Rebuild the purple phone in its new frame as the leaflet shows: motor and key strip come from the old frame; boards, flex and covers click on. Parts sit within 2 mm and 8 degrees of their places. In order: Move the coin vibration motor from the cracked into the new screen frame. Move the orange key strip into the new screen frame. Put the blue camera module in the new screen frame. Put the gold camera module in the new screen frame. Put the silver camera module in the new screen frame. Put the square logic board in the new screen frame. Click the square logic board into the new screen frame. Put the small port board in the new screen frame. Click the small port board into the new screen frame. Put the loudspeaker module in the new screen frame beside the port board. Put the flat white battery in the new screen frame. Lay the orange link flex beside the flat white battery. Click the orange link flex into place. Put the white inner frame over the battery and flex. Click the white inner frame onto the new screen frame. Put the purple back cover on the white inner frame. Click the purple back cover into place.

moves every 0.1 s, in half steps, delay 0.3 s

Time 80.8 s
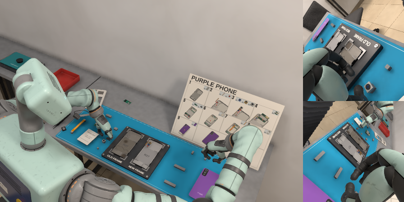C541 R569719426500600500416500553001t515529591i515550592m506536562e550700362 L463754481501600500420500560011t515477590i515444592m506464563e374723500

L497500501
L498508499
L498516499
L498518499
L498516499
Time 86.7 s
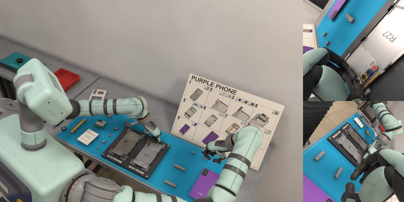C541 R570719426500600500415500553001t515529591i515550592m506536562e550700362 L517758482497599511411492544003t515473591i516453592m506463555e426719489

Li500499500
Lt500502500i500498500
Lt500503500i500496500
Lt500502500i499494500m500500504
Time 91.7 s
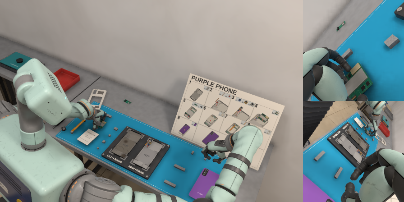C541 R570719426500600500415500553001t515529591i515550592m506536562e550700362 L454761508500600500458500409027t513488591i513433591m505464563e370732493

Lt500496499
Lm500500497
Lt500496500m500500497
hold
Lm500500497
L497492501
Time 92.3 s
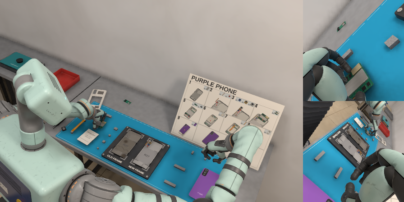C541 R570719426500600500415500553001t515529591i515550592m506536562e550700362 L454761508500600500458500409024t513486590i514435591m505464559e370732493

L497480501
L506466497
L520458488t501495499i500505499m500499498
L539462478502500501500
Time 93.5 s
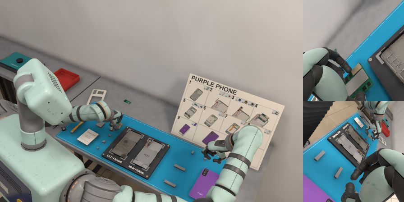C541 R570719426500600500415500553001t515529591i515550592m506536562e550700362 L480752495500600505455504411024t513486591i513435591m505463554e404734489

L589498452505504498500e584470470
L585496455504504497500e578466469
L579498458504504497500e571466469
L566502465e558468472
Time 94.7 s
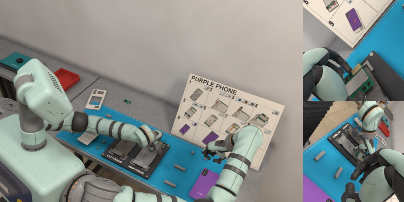C541 R570719426500600500415500553001t515529591i515550592m506536562e550700362 L521756474501599512451511414024t513486591i513435591m505463553e438722474

L496500498
L496504498497502501500
L496504498
L496502500
L496502500
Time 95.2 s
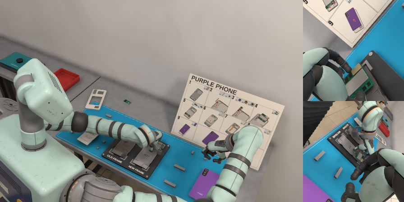C541 R570719426500600500415500553001t515529591i515550592m506536562e550700362 L521757474501599511450510414024t513486591i513435591m505463553e438722474

hold
L499498497
hold
hold
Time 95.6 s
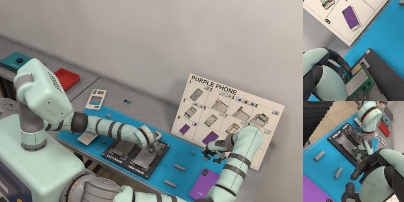C541 R570719426500600500415500553001t515529591i515550592m506536562e550700362 L521758474501599510450509414024t513486591i513435591m505463553e437723474

L496498498
hold
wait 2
Lt500498499i500503499m500500502
Lt499502500i500499500m500500505
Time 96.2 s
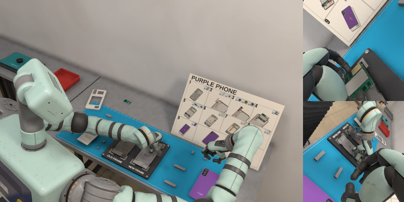C541 R570719426500600500415500553001t515529591i515550592m506536562e550700362 L521758474501599510450509414024t513486591i513435591m505463553e438723474

Lt499505500i499496500m500499506
Lt499505500i499495500m500500505
Lt500504500i499495500m500500504
Lt500503500i499496501m500501504
hold
Li500500501
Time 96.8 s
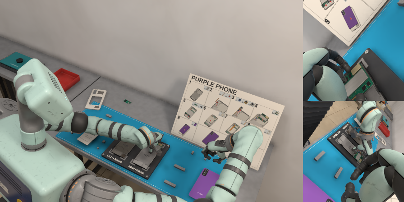C541 R570719426500600500415500553001t515529591i515550592m506536562e550700362 L521758473501599510450509414029t512490591i513432591m505462559e438723474

L497494501i500501500
L498492499
L496486498
L496480500t501500500
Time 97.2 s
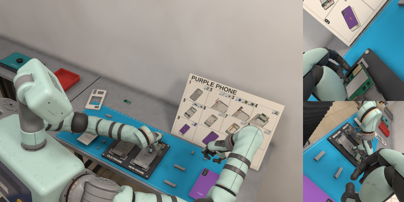C541 R570719426500600500415500553001t515529591i515550592m506536562e550700362 L521758474501599510450509414032t512491591i512429592m505463563e438722474

hold
Lt500499500
hold
L498496499
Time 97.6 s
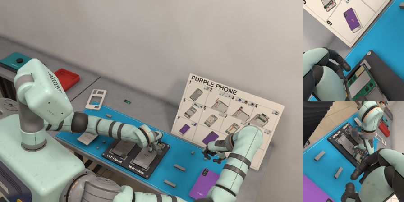C541 R570719426500600500415500553001t515529591i515550592m506536562e550700362 L521756474501599510450509414032t513492591i513430592m505463563e438722474

Lt500497500i500503500
L496498500498498499500t501495500i501505500
hold
L496498500497500501500i501505500
L496498498496500500500t501496500i501505500
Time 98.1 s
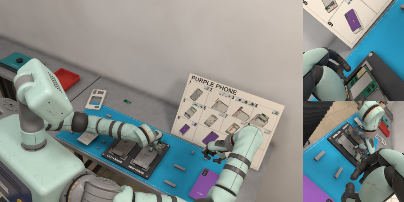C541 R570719426500600500415500553001t515529591i515550592m506536562e550700362 L521756474501600510450509414028t513489591i513432592m505463563e438722474

L498498499496500500500i500505500
L497500501496500500500i500505500
L496500500496500500500i500505500
L496498500496500500500t500498500i501505500
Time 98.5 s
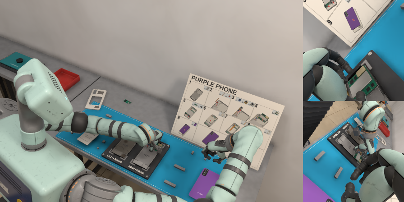C541 R570719426500600500415500553001t515529591i515550592m506536562e550700362 L521756474501600507450507413021t514484591i514438592m505463563e438722474

L496498500t500497500i501505500
L496498500497500501500t500496500i500505500
L496500500496498500500t500496500i500505500
L497500501496498500500t501496500i501505500
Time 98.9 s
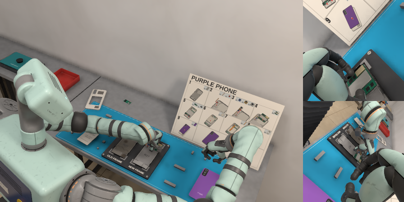C541 R570719426500600500415500553001t515529591i515550592m506536562e550700362 L521757474501600504450504413015t514482591i515444592m505463563e437723474

L496498500496500500500t501496500i501505500
L496498498t501496500i501504500
L496502500t500496500i500503500
L497504501t500496499
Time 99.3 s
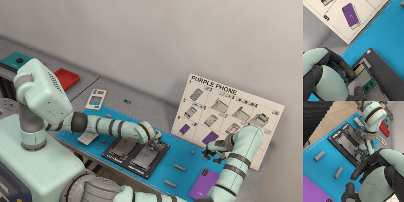C541 R570719426500600500415500553001t515529591i515550592m506536562e550700362 L521757474500600501451501413008t514477591i515450592m505463563e437723474

L498504499t500496499
L496508498t500497498i500504498m500500499
L497512501t501488493i502512493m500500497
L497514501499500502500t503481488i504517488
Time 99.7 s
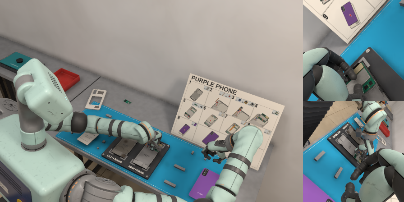C541 R570719426500600500415500553001t515529591i515550592m506536562e550700362 L521758474501600501451501413003t514474591i515452592m505463563e437723474

L497516501t503480487i503516489m500500497
L500516504t503481490i502511494m500500497
L499520506t503484492i502508496
L499524506t503486494i501507497m500500497
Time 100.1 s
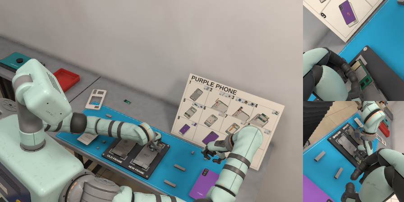C541 R569719426500600500416500553001t515529591i515550592m506536562e550700362 L520759473500600501451501413000t514471588i517462586m505463560e437723474

Lt502490496i500504499
Lt502493498i500501501m500500497
L499514506t501495499i499499502
L500504504t500496500i499497503m500500498e502494505
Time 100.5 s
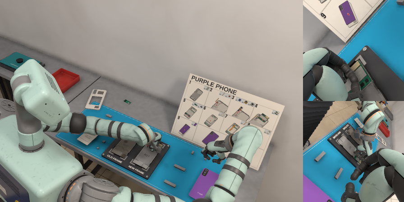C541 R569719425500600500415500553001t515529591i515550592m506536562e550700363 L520759473501600501451502413000t514471588i517462586m505463556e437723474

L500496504t501497501i499496504m500499498
L497486505t501498500i499496504m500499500
L496478503t501498500i499496503m500500501
L496474500m500501503
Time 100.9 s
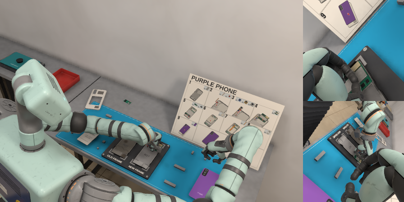C541 R570720426500600500415500553001t515529591i515550592m506536562e550700363 L521759473500600501451501413000t514472590i517461588m505463554e437723475

L496482500t500494499i499494501m500501504
Lt500496500m500500504
Lt500498501m500500503
L498496499
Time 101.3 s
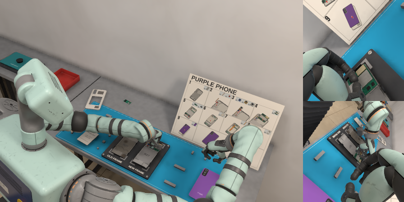C541 R570719426500600500415500553001t515529591i515550592m506536562e550700362 L521756474500600500451500413000t515470590i516457591m505463556e437722475

L498498499m500500502
L497504501m500500502
L497512501500502500500
L497510501m500500502
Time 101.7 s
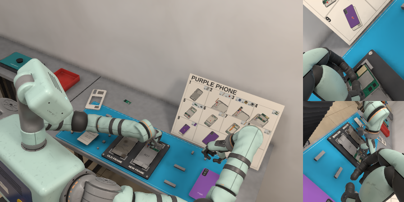C541 R570719426500600500415500553001t515529591i515550592m506536562e550700362 L521756474500600500451500413000t515468591i515453591m505463559e437722475

L497506501
hold
L496500498m500500501
hold
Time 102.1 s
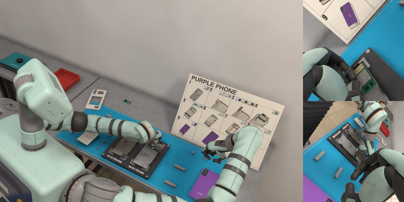C541 R570719426500600500415500553001t515529591i515550592m506536562e550700362 L521758474500600500450500413000t515469591i515453591m505464561e437722475

L495500497i500500501
L495504497
L496508498t500501500
L496512498
L496516498
